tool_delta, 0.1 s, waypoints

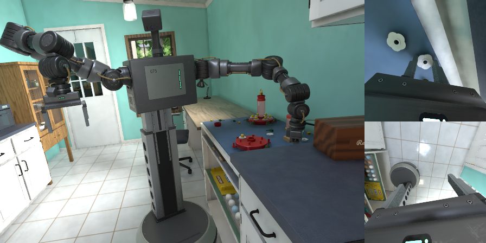R -432 171 740, 0 100 0, -90 0 -44, 110. L 510 449 942, 1 100 0, -57 0 -82, 37. Base. Camera 481, -2 25 97, 100 10 0

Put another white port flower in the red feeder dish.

R499501500 L479502458500499519496
